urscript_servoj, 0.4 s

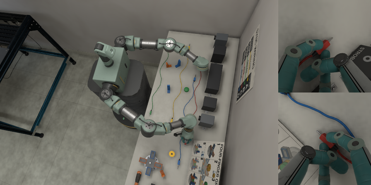R joints 92 33 -110 64 -141 110 91, 610 -404 23, -3 -50 -86, 5 86 -50, 19, tips 0 28 103, 11 5 148, -12 5 147. L joints 88 9 -111 40 -143 114 85, 663 272 23, 1 57 -82, 1 82 57, 20, tips 0 -29 102, 11 -5 148, -11 -5 148. Torso joints 280. Base. Camera 563 -563 1437, -24 32 -91, 96 19 -19
servoj([1.6060, 0.5722, -1.9283, 1.1211, -2.4560, 1.9252, 1.5845]) # right
rq_move(220) # right
set_thumb([0.000, 0.028, 0.103]) # right
set_index([0.011, 0.005, 0.148]) # right
set_middle([-0.012, 0.005, 0.147]) # right
servoj([1.5417, 0.1575, -1.9312, 0.7003, -2.4899, 1.9892, 1.4766]) # left
rq_move(220) # left
set_thumb([0.000, -0.029, 0.102]) # left
set_index([0.011, -0.005, 0.148]) # left
set_middle([-0.011, -0.005, 0.148]) # left
set_torso([0.280])
set_base([0.000, 0.000, 0.0000])

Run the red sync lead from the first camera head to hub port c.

servoj([1.7342, 0.5935, -1.9640, 1.1850, -2.4385, 2.0238, 1.5221]) # right
rq_move(246) # right
set_index([0.000, 0.004, 0.142]) # right
set_middle([0.000, 0.004, 0.142]) # right
servoj([1.6617, 0.1907, -1.9632, 0.7951, -2.4694, 2.0883, 1.4282]) # left
rq_move(246) # left
set_index([-0.001, -0.004, 0.142]) # left
set_middle([0.001, -0.004, 0.142]) # left
set_base([0.000, 0.000, 0.0001])
